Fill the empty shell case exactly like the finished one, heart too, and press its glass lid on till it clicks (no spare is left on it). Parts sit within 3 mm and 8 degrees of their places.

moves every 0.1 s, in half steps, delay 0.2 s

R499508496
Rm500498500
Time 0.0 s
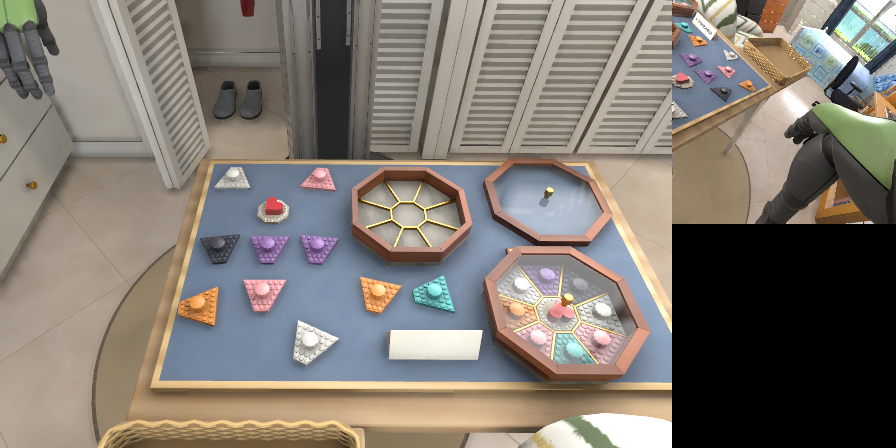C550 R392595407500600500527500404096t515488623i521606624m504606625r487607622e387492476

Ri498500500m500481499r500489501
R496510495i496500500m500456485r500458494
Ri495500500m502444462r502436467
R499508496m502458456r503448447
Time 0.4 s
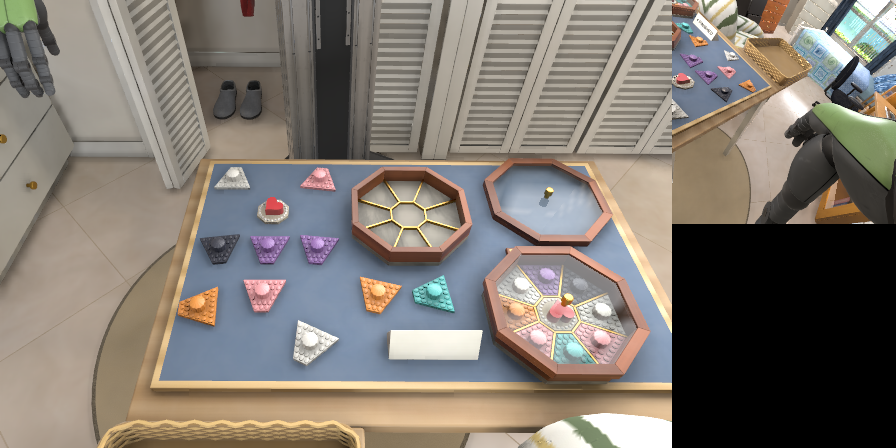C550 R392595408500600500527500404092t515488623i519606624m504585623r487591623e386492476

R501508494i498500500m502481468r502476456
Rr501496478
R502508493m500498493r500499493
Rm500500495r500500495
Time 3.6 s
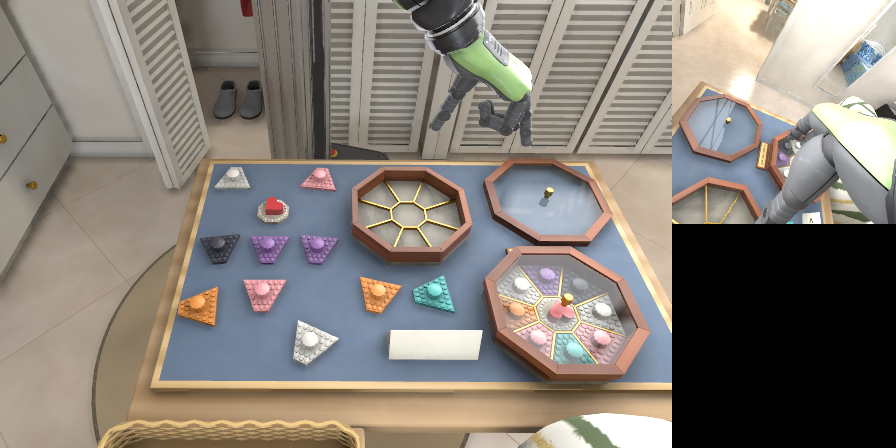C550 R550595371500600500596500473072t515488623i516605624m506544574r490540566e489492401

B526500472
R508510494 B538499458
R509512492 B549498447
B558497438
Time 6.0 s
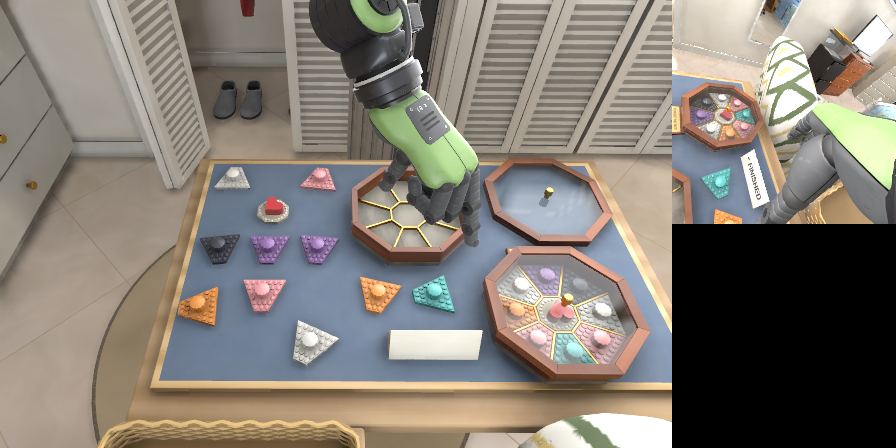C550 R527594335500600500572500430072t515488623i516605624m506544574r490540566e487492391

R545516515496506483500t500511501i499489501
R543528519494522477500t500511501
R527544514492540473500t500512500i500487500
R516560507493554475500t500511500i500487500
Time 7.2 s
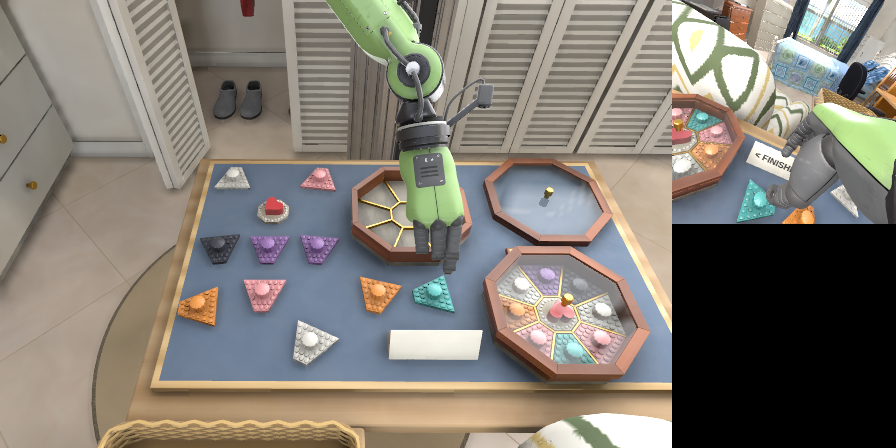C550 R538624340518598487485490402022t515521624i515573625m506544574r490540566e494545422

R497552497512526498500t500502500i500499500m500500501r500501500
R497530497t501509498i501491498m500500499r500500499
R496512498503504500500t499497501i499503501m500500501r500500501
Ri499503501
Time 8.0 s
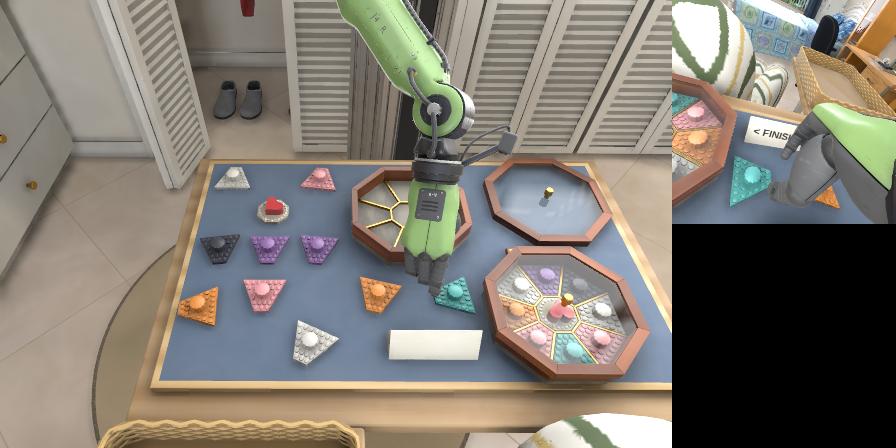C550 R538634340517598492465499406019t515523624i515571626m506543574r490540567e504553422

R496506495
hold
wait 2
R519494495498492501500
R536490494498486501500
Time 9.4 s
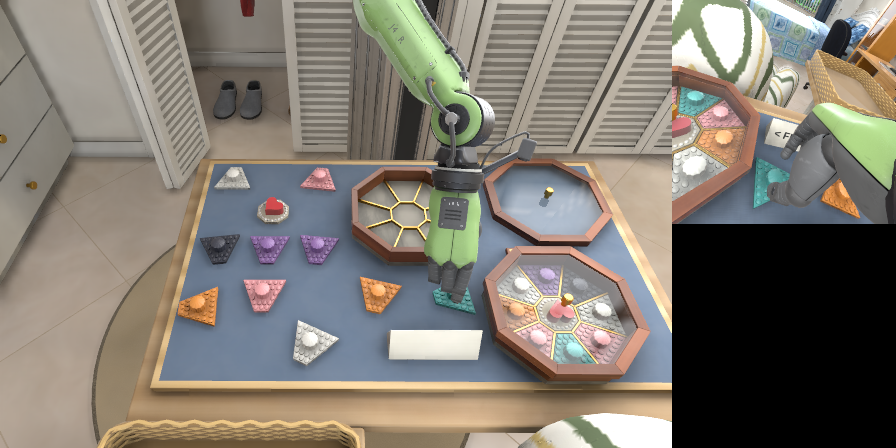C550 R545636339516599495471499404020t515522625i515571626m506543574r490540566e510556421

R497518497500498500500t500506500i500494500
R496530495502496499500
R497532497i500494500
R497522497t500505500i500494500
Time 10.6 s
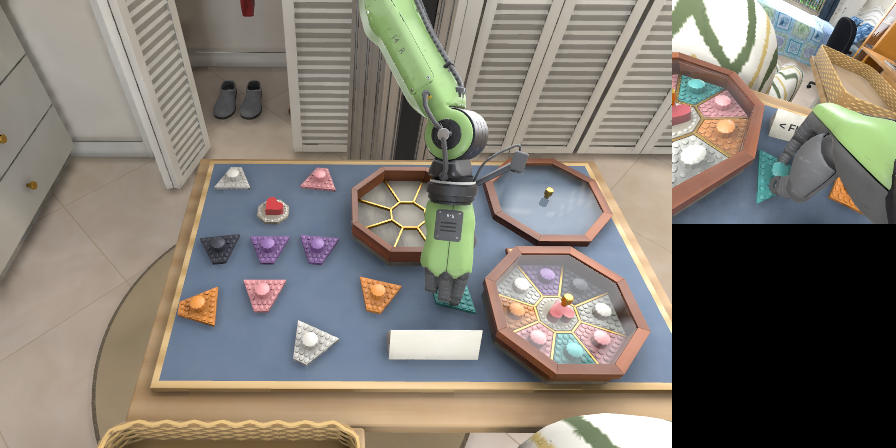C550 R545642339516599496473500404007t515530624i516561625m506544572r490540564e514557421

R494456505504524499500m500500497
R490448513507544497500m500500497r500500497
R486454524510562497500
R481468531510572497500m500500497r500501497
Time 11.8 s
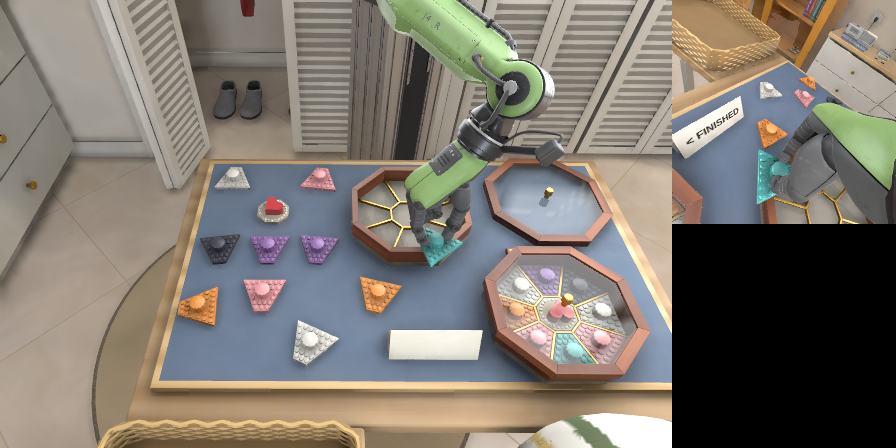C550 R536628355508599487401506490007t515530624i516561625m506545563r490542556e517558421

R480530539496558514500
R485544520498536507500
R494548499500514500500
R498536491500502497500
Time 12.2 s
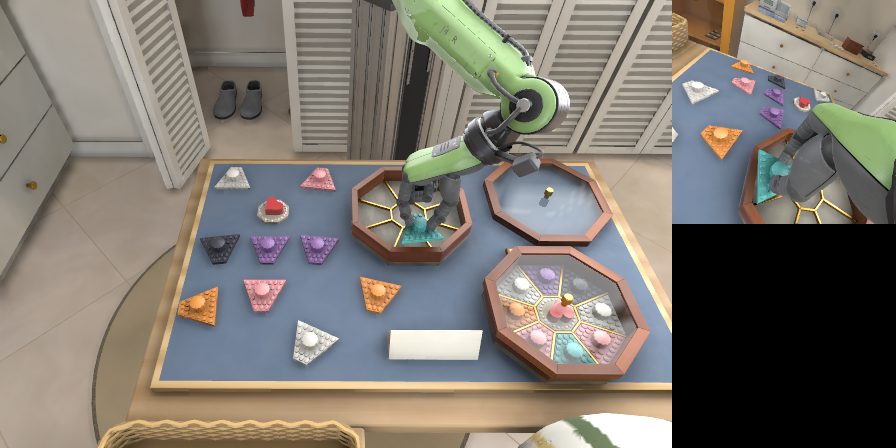C550 R532631364491598484406498535007t515530624i516561625m506545563r490542556e525560420

hold
hold
hold
hold
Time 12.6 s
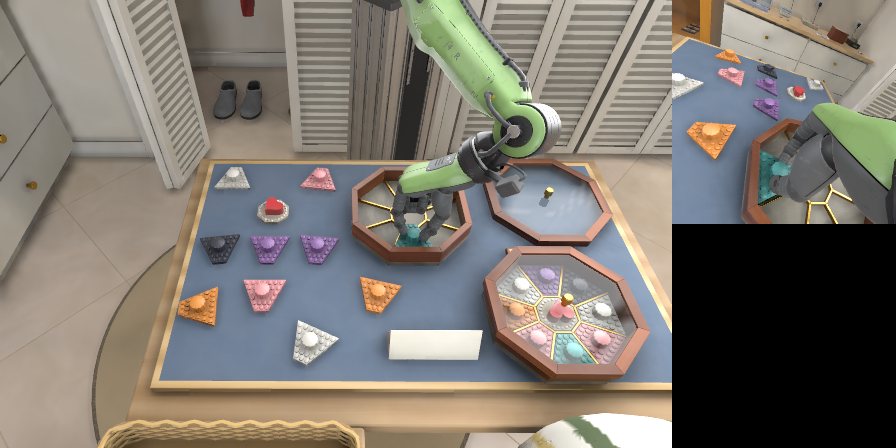C550 R532637363492598484407499537007t515530624i516561625m506545563r490542556e527561419

hold
R500506497500500500500
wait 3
R500506497500502500500
R502508496500504500500
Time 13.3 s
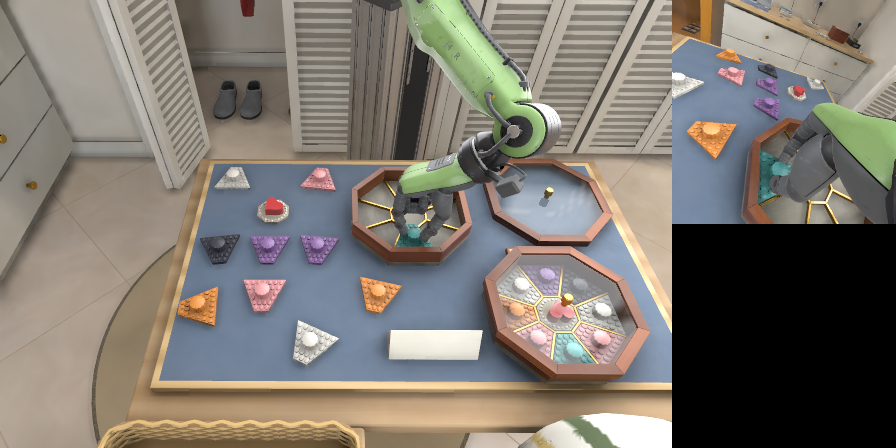C550 R532637363492598484407499537007t515530624i516561625m506545563r490542556e527561419

R502510496
R500514497
R497516500
R499514498499500498500
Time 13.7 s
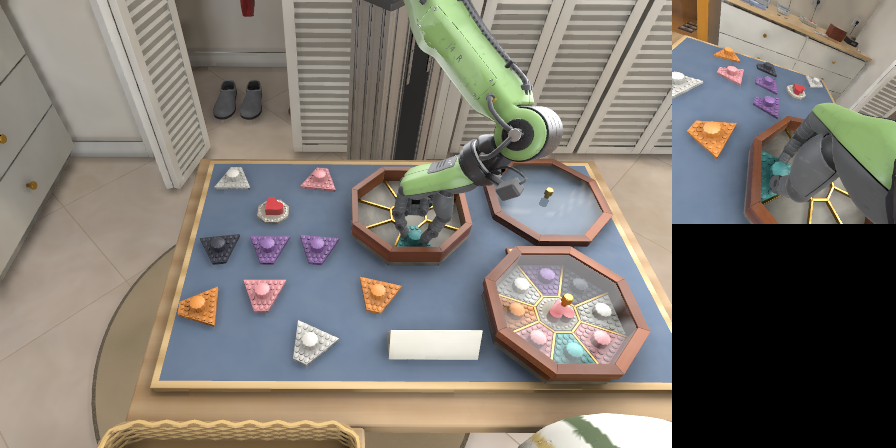C550 R532638362492598484408499539007t515530624i516561625m506545563r490542556e529560418

hold
hold
hold
Rt501506499i501494499
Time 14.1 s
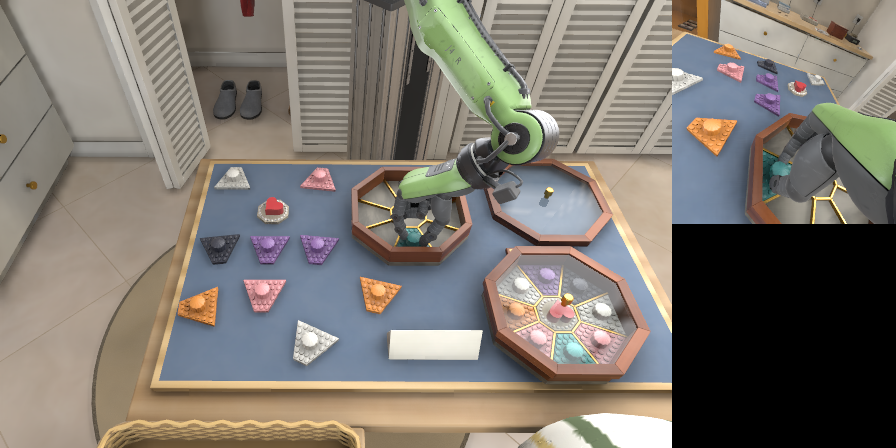C550 R532639362493598483408500539008t515530624i516562625m506545563r490542556e529561418

R499504498t499500500i500499500
Rt500498500i500501500
R499500498t500497500i500502500
R496482498501494502500t500497500i500504500
R487460500501486504500t500494500i500508500m500500502r500499502
R462450507499474506500m500497504r500499505
R436454513497460505500m500498508r500498506
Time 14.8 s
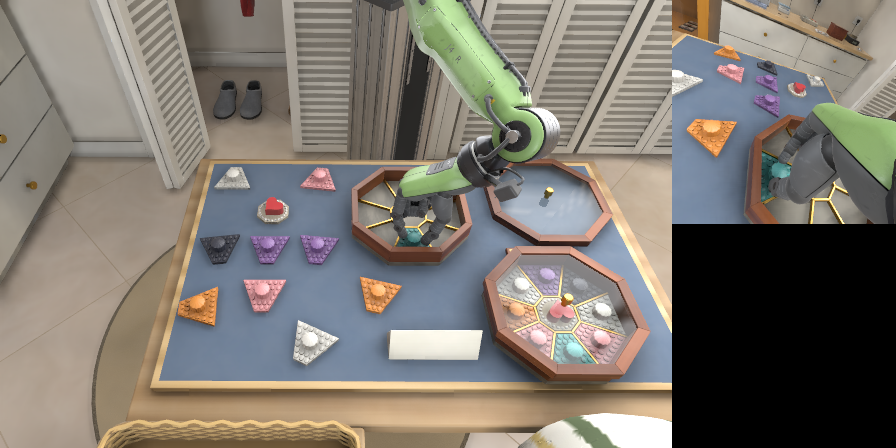C550 R532636363492598484407499536013t515527624i516565626m506545563r490542556e525560419

R418474517495448504500i499502500m500499507r500499506
R414490518497442503500m500501506r500499505
R418500517500446503500m500501504
R424504514501456504500r500500502
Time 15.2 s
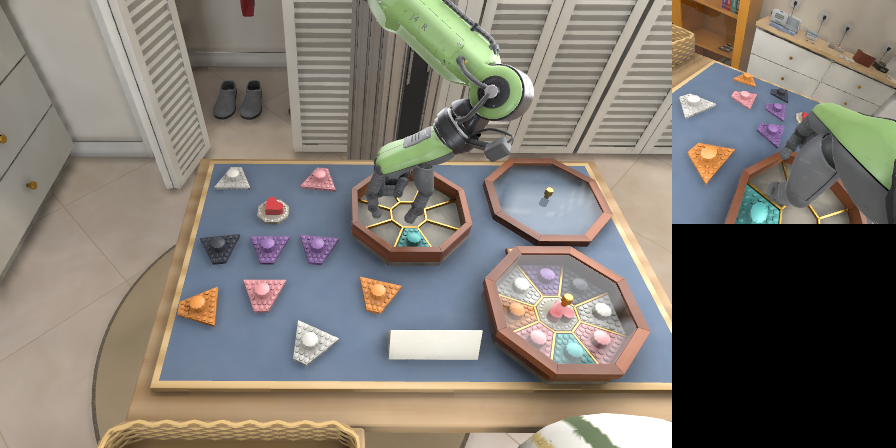C550 R519628365495598479400496507019t515522624i515571626m506543571r490540563e502554428

R438506512501468504500
R449506510501480504500
R471506505
R488506502
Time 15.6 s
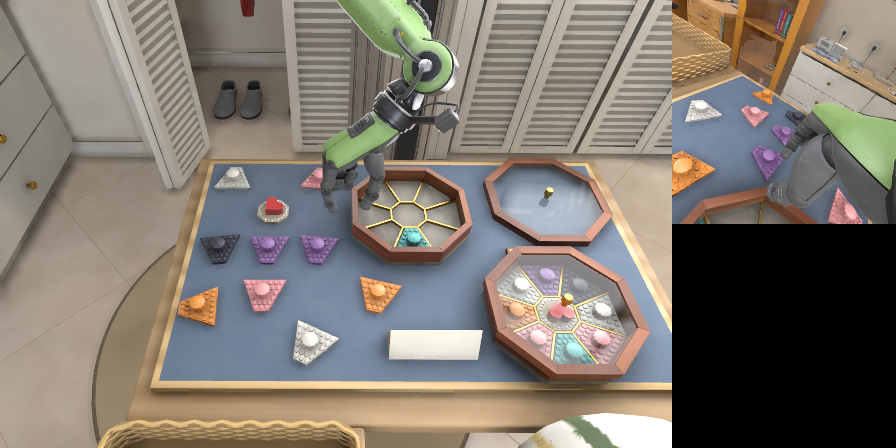C550 R504627368498598479403494478020t515522624i515572626m506543574r490540566e488544432

R499504498500500500500
hold
B500500499
B500500489
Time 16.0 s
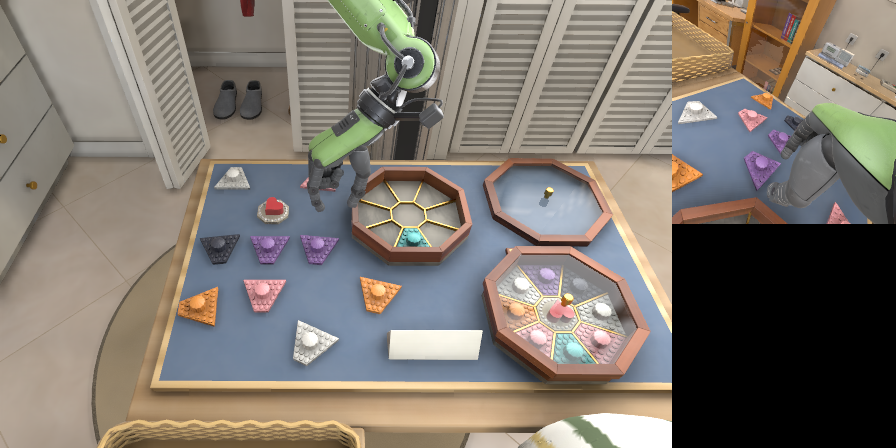C550 R502627369498598479403493476020t515522624i515572626m506543574r490540566e487543432

B500500472
R497506500 B500500453
B500500445
R487506493 B500500449
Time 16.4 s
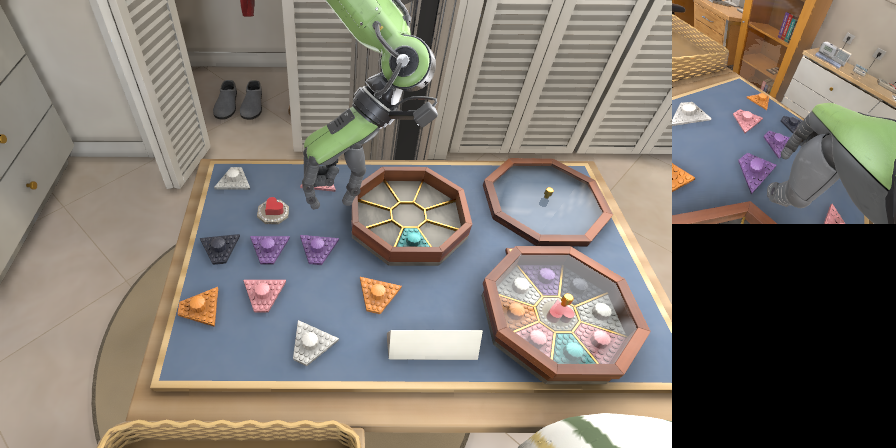C550 R497627372497598479402492481020t515522624i515572626m506543574r490540566e484544437

B500500463
R470508473 B500500483
hold
hold
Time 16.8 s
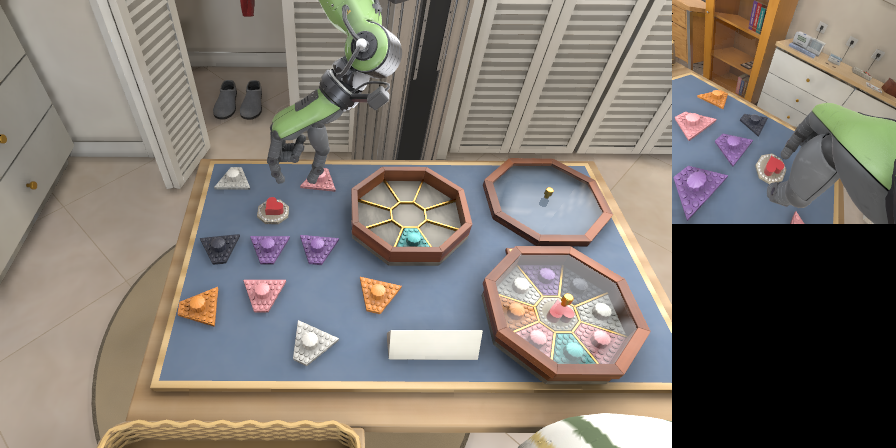C550 R482629383494598479401492494020t515522624i515572626m506543574r490540566e479545445

R492482496
hold
hold
hold
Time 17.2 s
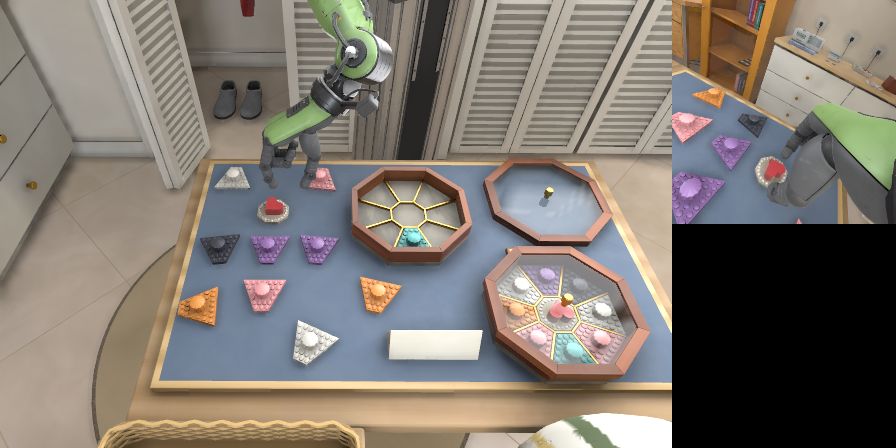C550 R483629383494598479401492493020t515522624i515572626m506543574r490540566e480546445

hold
hold
hold
R462488513497504500500
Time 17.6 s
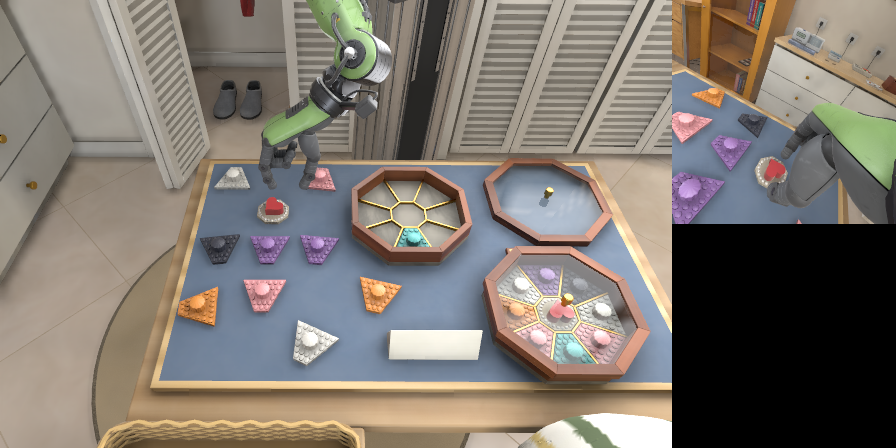C550 R482630382494598480400493493020t515522624i515572626m506543574r490540566e480546445

R433492531494506499500
R407492547488510497500
R396492553483514495500
R396494553484518493500
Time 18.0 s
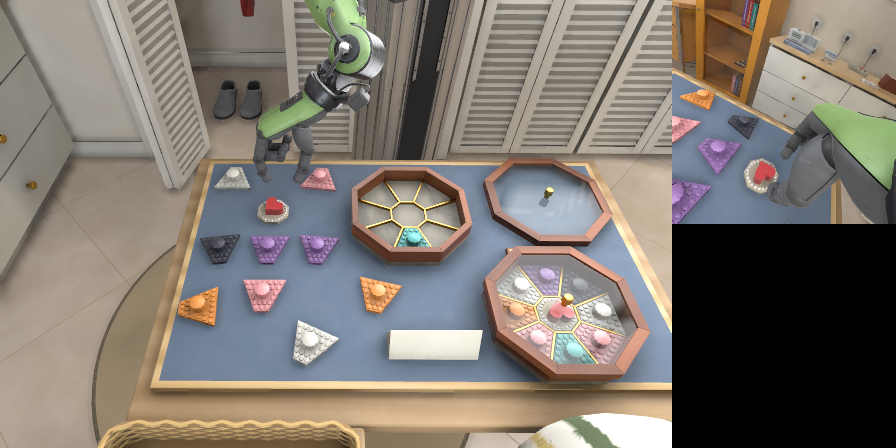C550 R476630388493597477400492496020t515522624i515572626m506543574r490540566e474540449

R409498543487518493500
R433512523491518492500
R457524504495518494500
R477518490
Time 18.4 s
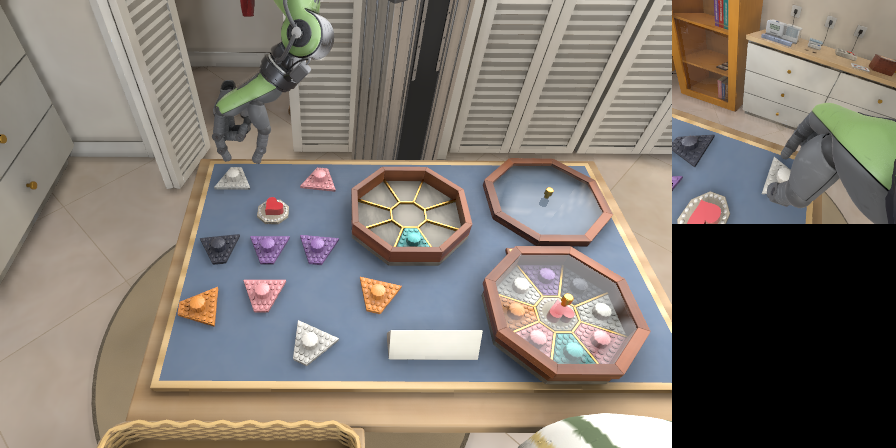C550 R458630401494594466400497508020t515522624i515572626m506543574r490540566e468533454

hold
hold
hold
R485508478499508498500t500501500i500498500
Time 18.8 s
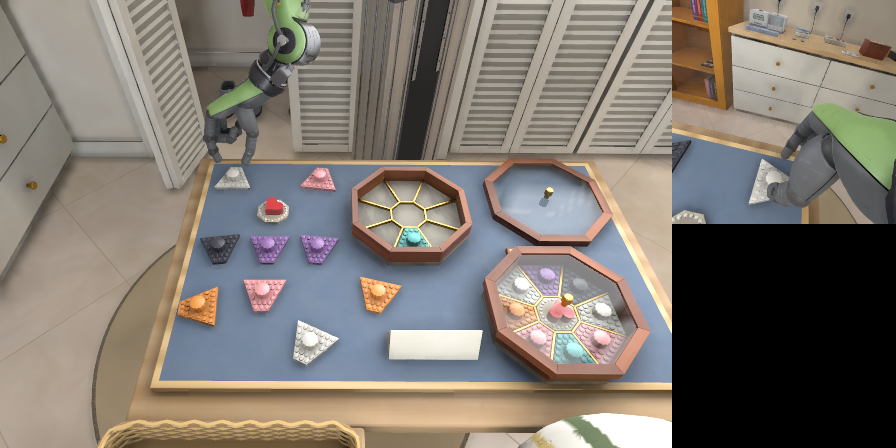C550 R456634403494593465401499515020t515522624i515572626m506543574r490540566e470536455

R483524475499514498500t500505499i500494499r500500499
R481528477502512499500t500502500i500498500r500500501
R481520479t500504499i500495499r500501500
R483508483t500499500i500501500r500500501
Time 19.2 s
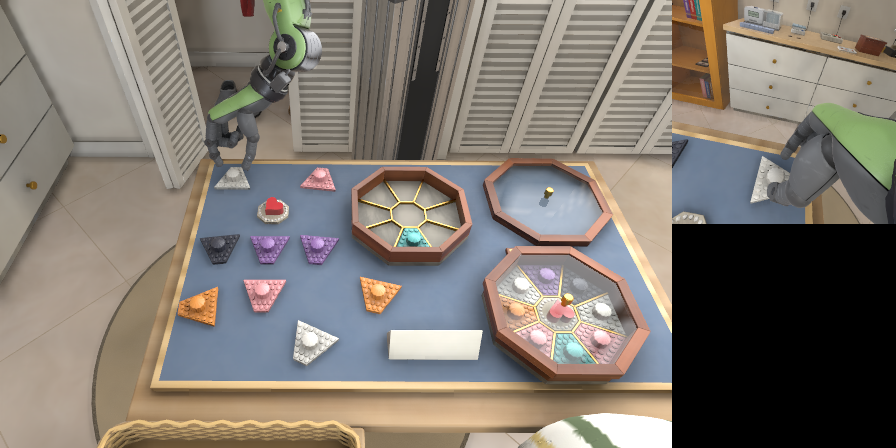C550 R456639402492593464402500520016t515525624i515569625m506543574r490540566e474541454

R485498484502502499500
hold
hold
Rt500503500i500497500
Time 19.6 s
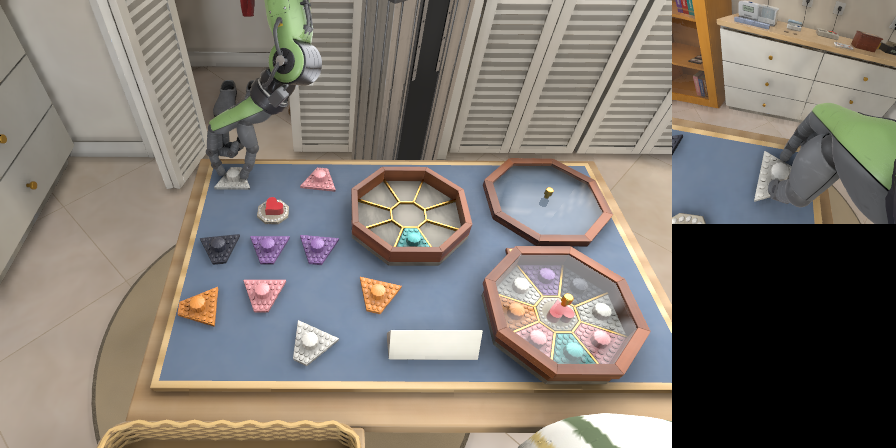C550 R455642402492593465402500522016t515525624i515569625m506543574r490540566e476543453

Ri500496500
Rt500503500i500496500
Rt500503500i500496500
Rt500503500i500496500
Ri500496500
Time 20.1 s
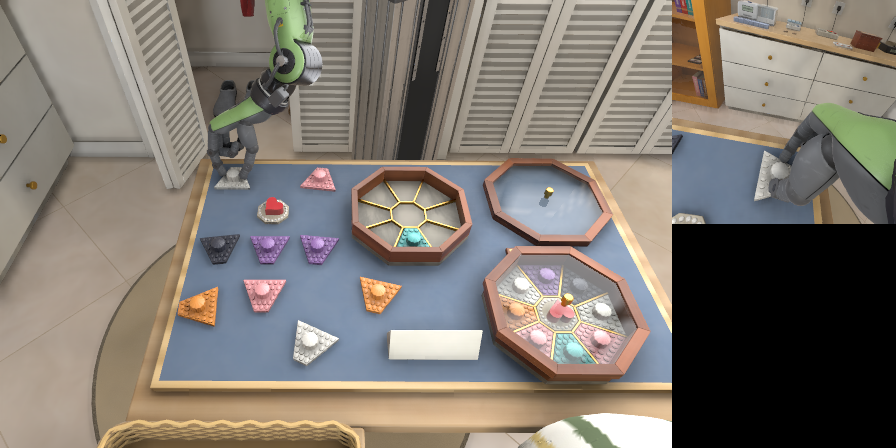C550 R455642402492593465402500522012t515527624i515565625m506544574r490540567e476543453

Rt500503500i500495500
Rt500501500i500498499r500500499
Rt500505499i501494498m500500499r500500498
Rt501510497i502490496m500500497r500500497
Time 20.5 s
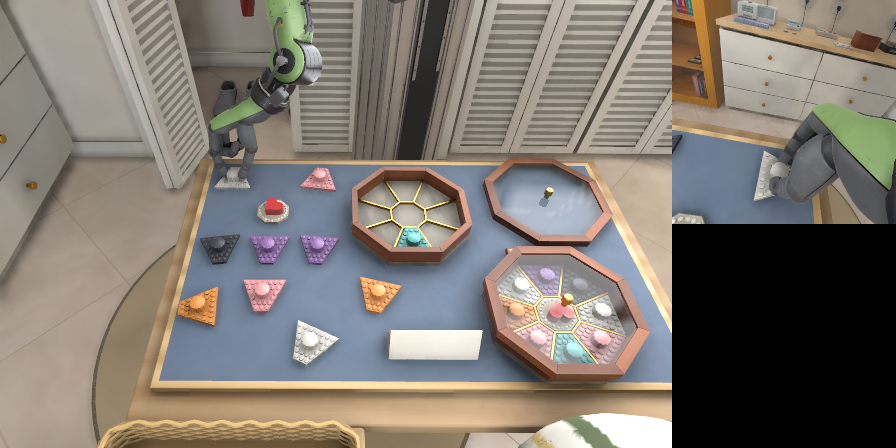C550 R455642402492593465402500522008t515529624i515562626m506544574r490540566e476543453

Rr500500497
Rt501511497i502490497m500500497r500500497
Rm500500497r500500497
Rm500500497r500500497
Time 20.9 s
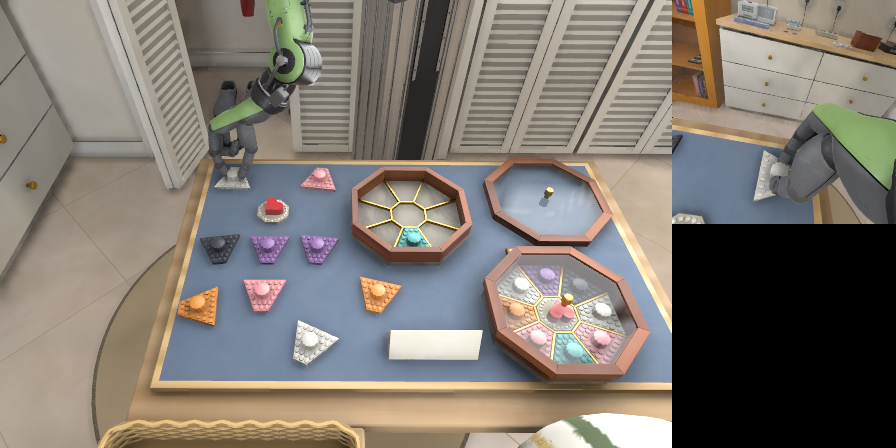C550 R455642402492593465402500522007t515530624i516561625m506544571r490540563e476543453

Ri501490497m500500497r500500497
R485488484
R489460483501494502500m500500497r500501497
R492428481502486506500
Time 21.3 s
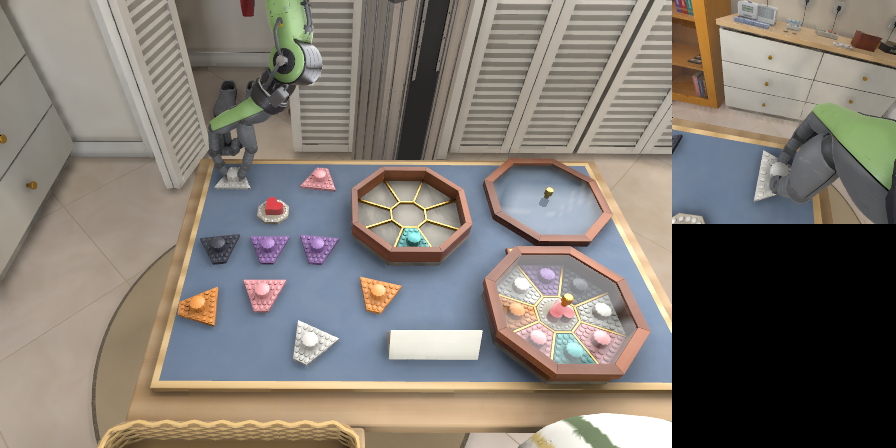C550 R455641402492593465402500522007t515530624i516561625m507544567r490540559e476543453

R505400478506474511500
R524386473510464512500m500500497r500501499
R548388467516456513500
R568400461521452514500
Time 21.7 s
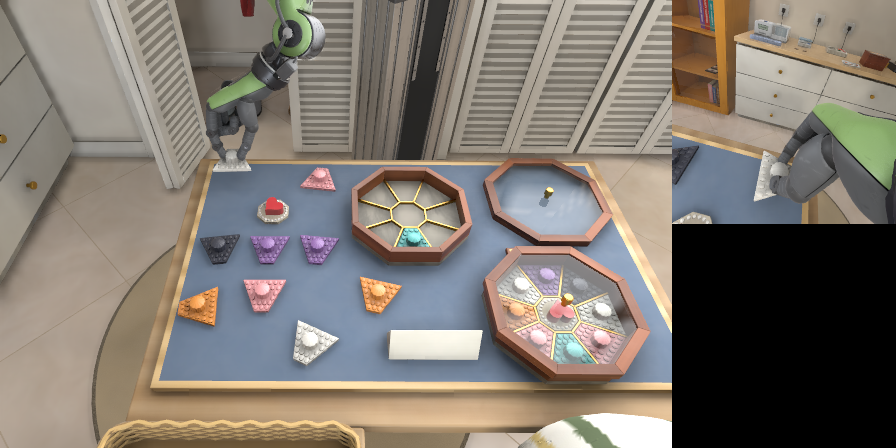C550 R459624400491594467400492505007t515530624i516561625m507544565r490541557e465528452

R586418454522450511500m500501499r500501499
R598434450522446505500
R602452449521446501500
R604464447519446495500
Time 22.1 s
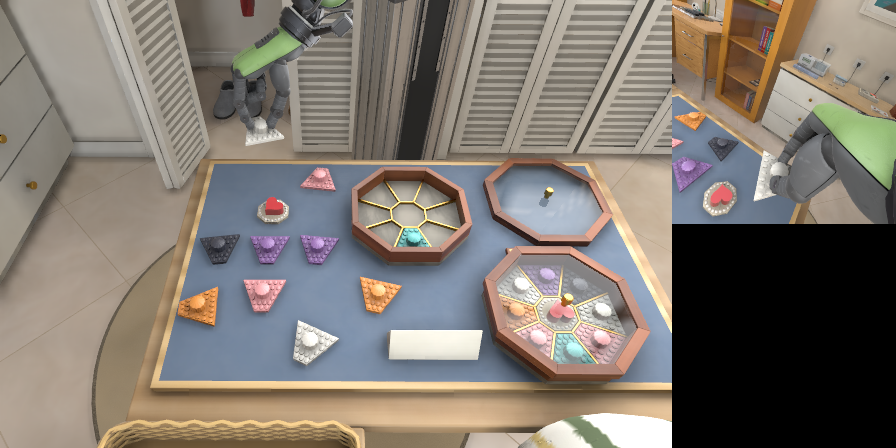C550 R477608395494597478406487468007t515530624i516561625m507545562r490543556e460515442

R606476446516446487500
R607482445513446484500
R609488444509446483500
R610490442504446479500
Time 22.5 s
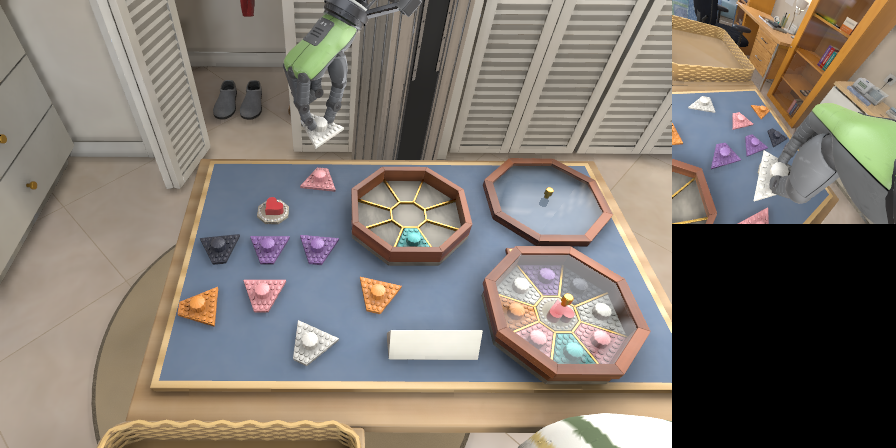C550 R501605389506599489425497434007t515530624i516561625m507545562r490543556e461517438

R610492442500448477500
R612492441495450478500
R606492441491456479500
R597494442489462483500
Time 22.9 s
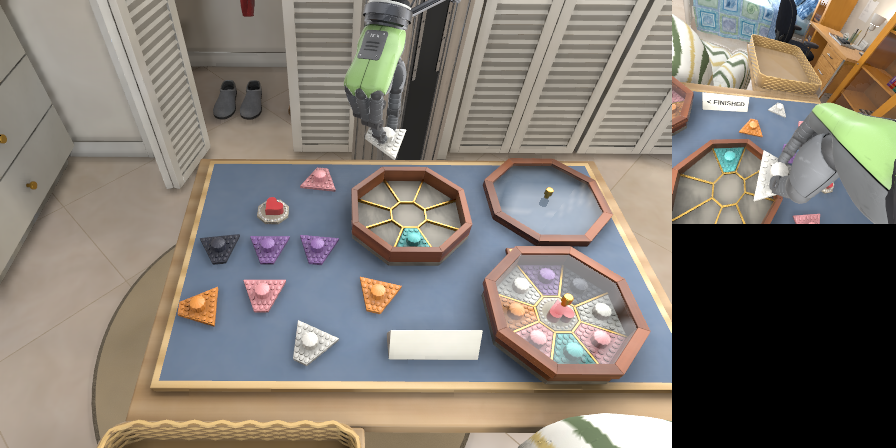C550 R526605382522597494455505411007t515530624i516561625m507545562r490543556e466527442

R578494447489472486500
R559494455491480489500
R531494462
hold
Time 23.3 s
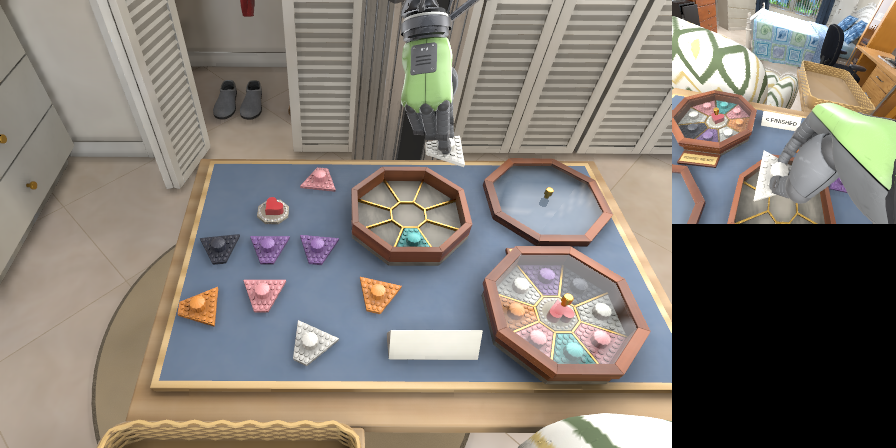C550 R544605378533594492475500403007t515530624i516561625m507545562r490543556e473539446

hold
hold
R495498471502498499500
R495508471e520536502
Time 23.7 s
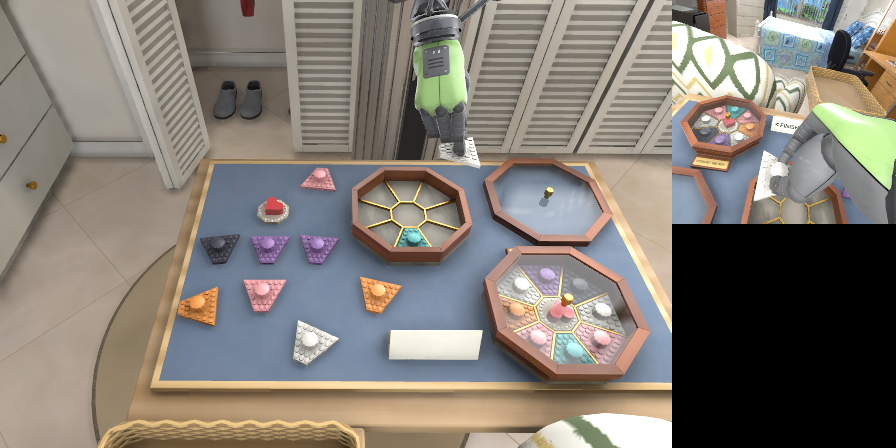C550 R545605377534594492476500403007t515530624i516561625m507545562r490543556e475541447

R495524471502500499500e520554502
R496538473e521568504
R496548473e526576507
R496550473e527576509
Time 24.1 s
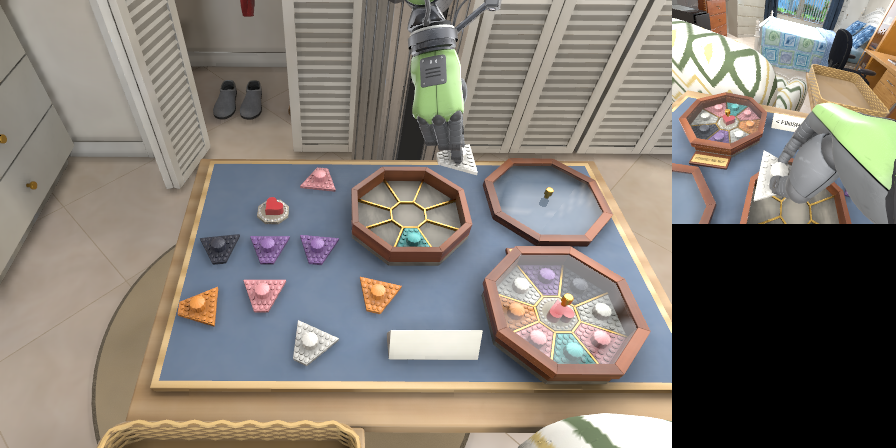C550 R545611377534594492477500403007t515530624i516561625m507545562r490543556e475546447

R496546473e525572506
R496540473e522568502
R496540473e520568502
R496540473e520568502
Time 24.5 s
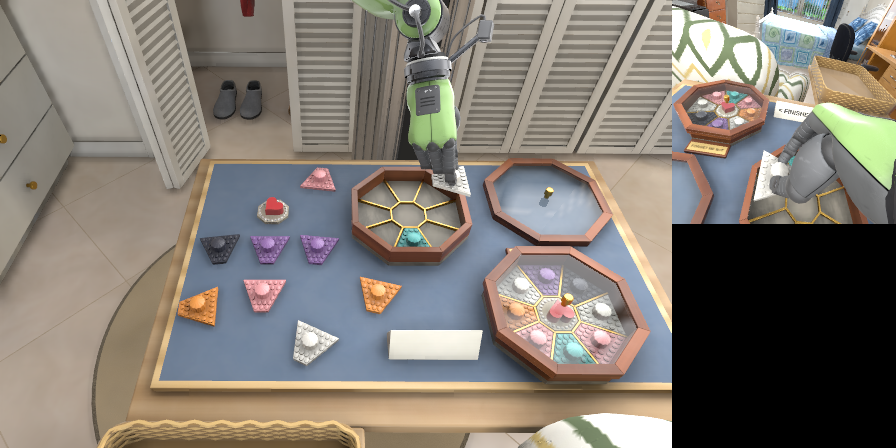C550 R545622377534594492477500403007t515530624i516561625m507545562r490543556e475557448

R496538473e518566501
R496528473e512558496
R496512473t502511497i501491497
hold
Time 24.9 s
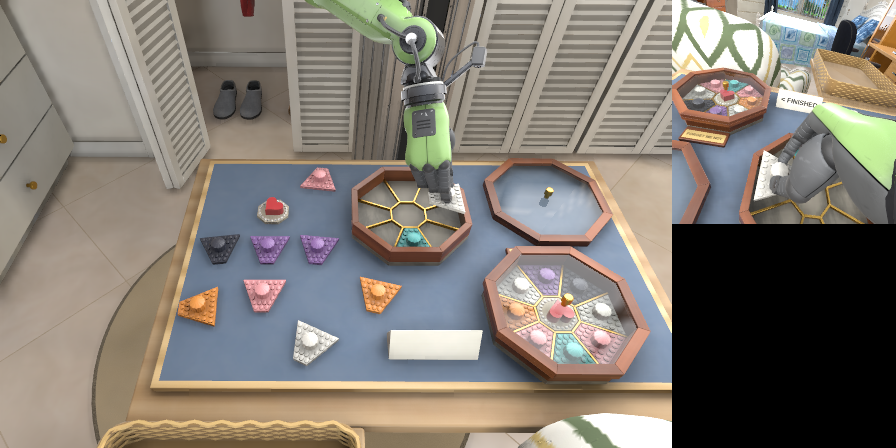C550 R545630377534594492477500403007t515530624i516561625m507545562r490543556e475566447

hold
hold
hold
R497502474500496500500
